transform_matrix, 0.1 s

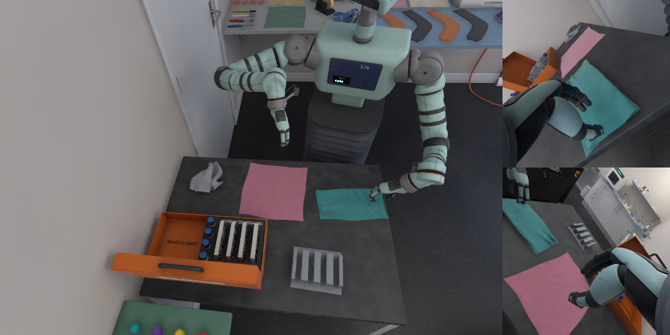R 425 -180 223, -1 0 -100, 89 46 -1, 36, tips 13 15 104, 18 63 105, 4 64 105. L 452 205 44, 1 -4 -100, -32 95 -4, 36, tips 13 -15 104, 18 -64 105, 3 -64 105. Base. Camera 1101 16 1010, -53 -27 -80, -35 93 -8
right matrix: -0.465 0.885 -0.005 0.425 0.885 0.465 -0.002 -0.180 0.001 -0.005 -1.000 0.223; gripper: 0.036; thumb: 0.013 0.015 0.104; index: 0.018 0.063 0.105; middle: 0.004 0.064 0.105
left matrix: -0.947 -0.320 0.007 0.452 -0.320 0.947 -0.036 0.205 0.005 -0.036 -0.999 0.044; gripper: 0.036; thumb: 0.013 -0.015 0.104; index: 0.018 -0.064 0.105; middle: 0.003 -0.064 0.105
base: 0.000 0.000 0.000

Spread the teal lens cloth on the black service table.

right matrix: -0.465 0.885 -0.003 0.424 0.885 0.465 -0.002 -0.181 0.000 -0.004 -1.000 0.223
left matrix: -0.947 -0.320 0.011 0.454 -0.320 0.947 -0.024 0.202 -0.003 -0.027 -1.000 0.020; index: 0.018 -0.063 0.105
